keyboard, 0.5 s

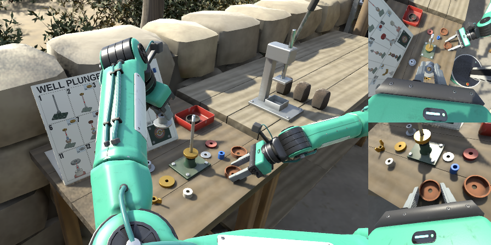R 193 635 722, -69 70 16, 23 1 97, 56. L -32 389 652, 35 82 45, 79 0 -62, 23. Camera 654, 3 54 84, 100 -5 0

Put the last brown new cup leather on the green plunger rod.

R> a1 r23 x14 L> x11
